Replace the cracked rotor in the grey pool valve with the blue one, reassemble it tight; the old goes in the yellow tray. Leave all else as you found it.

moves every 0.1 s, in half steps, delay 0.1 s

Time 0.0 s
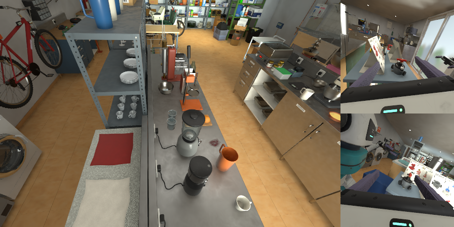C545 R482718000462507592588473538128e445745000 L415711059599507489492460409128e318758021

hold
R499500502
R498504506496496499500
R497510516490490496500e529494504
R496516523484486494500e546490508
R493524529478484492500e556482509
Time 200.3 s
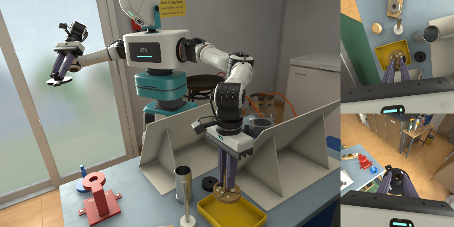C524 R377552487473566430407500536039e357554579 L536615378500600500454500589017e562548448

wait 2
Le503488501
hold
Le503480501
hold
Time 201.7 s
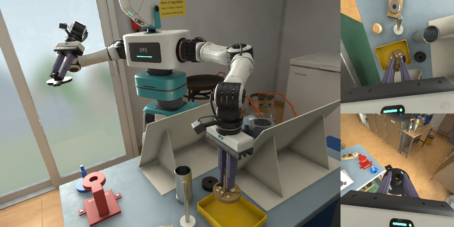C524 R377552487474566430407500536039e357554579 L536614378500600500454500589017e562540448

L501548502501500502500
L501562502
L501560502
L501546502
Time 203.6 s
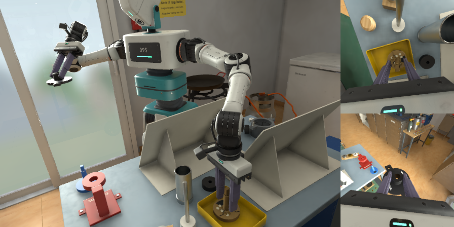C524 R377552487473566430407500536039e357554579 L536634378499600500454500589046e560548447

L500496500
L500476500
L500452500e511474504
L500426500e513462504
L500406500
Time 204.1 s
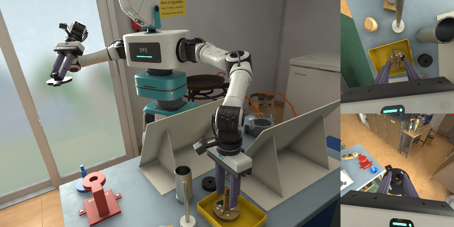C524 R377552487473566430407500536039e357554579 L536628378499600500454500589046e561545448

L496398502
L492396502501498502500
L479400504498496505500
L467404505496494506500
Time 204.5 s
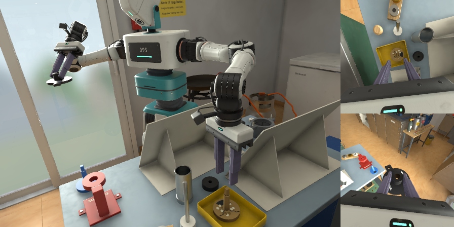C524 R377552487473566430407500536039e357554579 L536609378499600499454500589046e564537449

L450410507494492510500
L433418509494490514500
L423428512491490518500
L414436512489488519500
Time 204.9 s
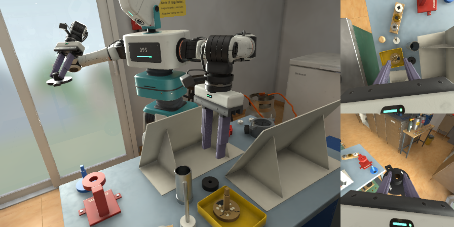C524 R377552487473566430407500536039e357554579 L525586380491599495448500586046e564531450

L411446514488486517500
L404454519488486517500
L403462524488486517500e499486503
L403470529488486517500
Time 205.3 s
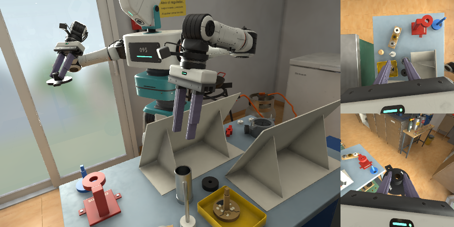C524 R377552487473566430407500536039e357554579 L504573383479596484440500580046e564528450

L403480533489486514500
L403488538490488512500
L404496541492488511500
L407502542492488511500
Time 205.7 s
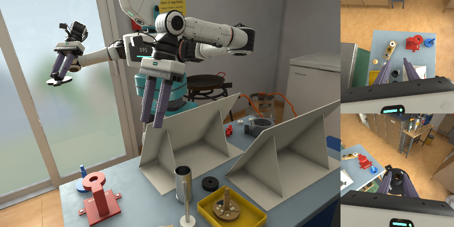C524 R377552487473566430407500536039e357554579 L482568390471592473432500573046e562526449

L408506544491488509500
L406506545493488508500e454484489
L406508545493488508500
L410510543491488509500
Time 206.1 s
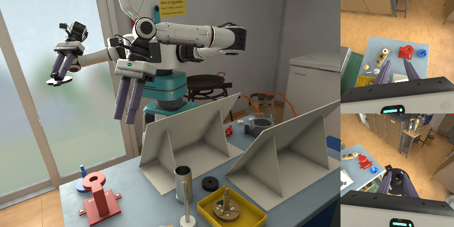C524 R377552487473566430407500536039e357554579 L461569400468588464425500566046e553524447

L412520544491488509500
L414532543492488506500
L421548540494488505500
L429560536494490505500e428510496
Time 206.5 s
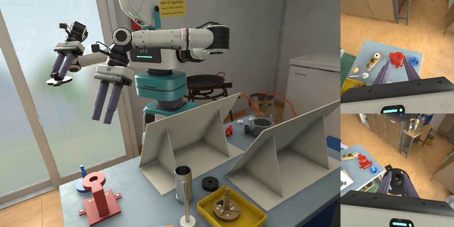C524 R377552487473566430407500536039e357554579 L441574410468583455419500559046e538522444

L440572532494492505500e434518498
L447580529496492504500e441530498
L454588525497494504500e442538500
L458590523496494502500
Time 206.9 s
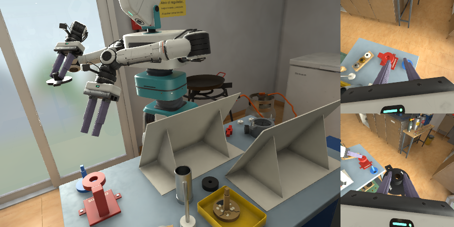C524 R377552487473566430407500536039e357554579 L427589417469580450415500553046e523527444

L463590523496494502500
L464584522497496504500
L472566516497496504500
L480544510
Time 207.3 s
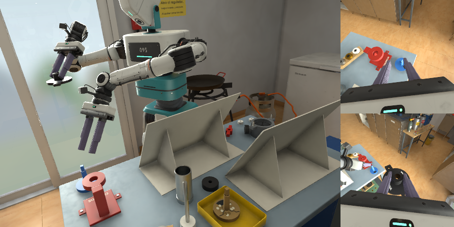C524 R377552487473566430407500536039e357554579 L418609423470579446413500549046e510537445

L489522505
hold
hold
hold
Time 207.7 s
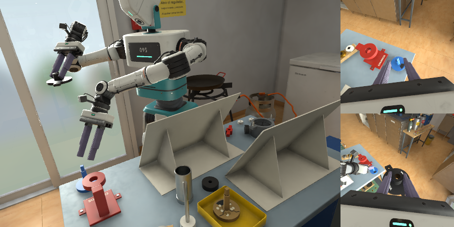C524 R377552487474566430407500536039e357554579 L416616424470578445412500548046e506541446

hold
L496516493
L493536486
L491548482e483522506
L490548480
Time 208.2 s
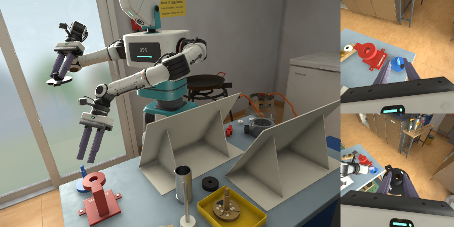C524 R377552487473566430407500536039e357554579 L415619422470578446412500548046e506543446

L491542482
L493534486
L495528489
L496526491498498501466
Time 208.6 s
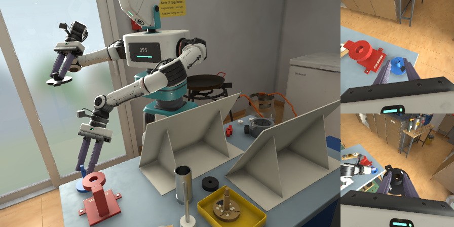C524 R377552487473566430407500536039e357554579 L413629418470578446412500548046e503548448

L497516495
L498506496500500500500
hold
hold
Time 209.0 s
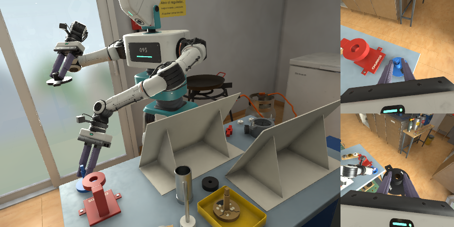C524 R377552487473566430407500536039e357554579 L412632417470578445412500547029e501551449

hold
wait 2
L501480502
L504456503
L512432505500496500500
